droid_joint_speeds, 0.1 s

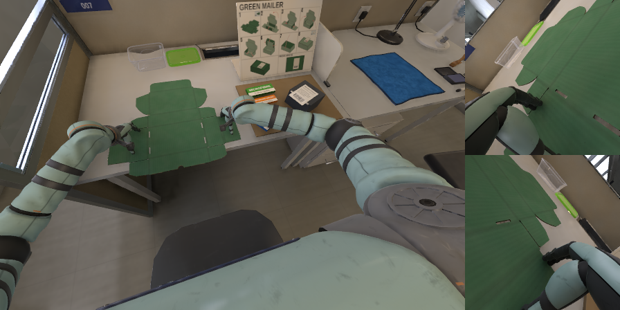R joints 53 45 -56 98 50 -75 77, 559 -141 12, 1 0 -100, 99 16 1, 81, tips 14 -10 103, 18 89 104, 4 92 105. L joints 36 44 -30 97 53 -73 50, 565 235 12, 3 0 -100, -98 19 -3, 81, tips 12 12 103, 18 -89 104, 3 -94 104. Torso joints 202. Base. Head -16 53. Camera 148 -19 553, 42 -17 -89, -28 -96 5

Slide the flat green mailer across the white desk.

[-0.20, 0.21, 0.04, 0.35, -0.05, -0.06, 0.12, 0.00, 0.000, 0.000, 0.000, 0.000, 0.000, 0.000, 0.000, 0.000, 0.000, -0.14, -0.02, -0.02, 0.31, -0.12, -0.18, 0.25, 0.06, 0.000, 0.000, 0.000, 0.000, 0.000, 0.000, 0.012, 0.019, 0.007, 0.000, 0.000, 0.000, 0.00, 0.00, 0.00]
